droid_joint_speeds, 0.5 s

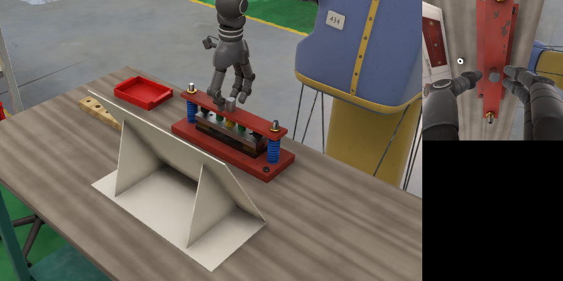R joints 136 29 -125 132 -57 23 6, 553 -109 1008, -1 -1 -100, -100 -4 1, 44, tips 0 -34 176, 15 33 178, -15 33 178. Torso joints 605. Camera 1372 626 1651, -58 -57 -58, -70 72 -1

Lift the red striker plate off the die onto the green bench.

[-0.04, -0.01, -0.01, 0.01, 0.01, -0.04, 0.01, 0.81, 0.000, 0.012, 0.000, 0.000, -0.011, 0.000, 0.000, -0.011, 0.000, 0.000]
